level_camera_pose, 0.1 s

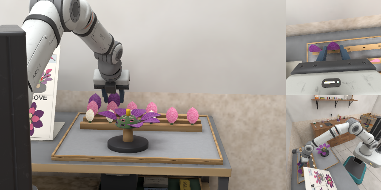R -92 383 1541, 4 80 59, 100 0 -6, 42. Camera 464, 0 23 97, 100 -1 0
R477596635504580559600500494042

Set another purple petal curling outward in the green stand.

R477587634498583556600500504039
